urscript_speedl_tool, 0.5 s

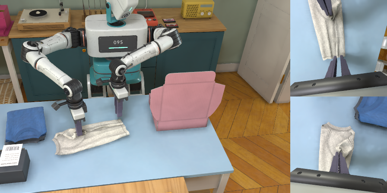R -263 992 967, 1 100 0, -41 0 91, 3. L -86 945 1061, 0 100 0, -41 0 91, 14. Base. Camera 1788, 3 62 78, 100 -4 0

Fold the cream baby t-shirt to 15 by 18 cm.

speedl(in_tool([0.000, 0.006, 0.002, 0.00, 0.02, 0.00]), a=5) # right
rq_move(221) # right
speedl(in_tool([0.000, 0.000, 0.000, 0.00, 0.00, 0.00]), a=5) # left
rq_move(227) # left
set_base([0.000, 0.000, 0.000])
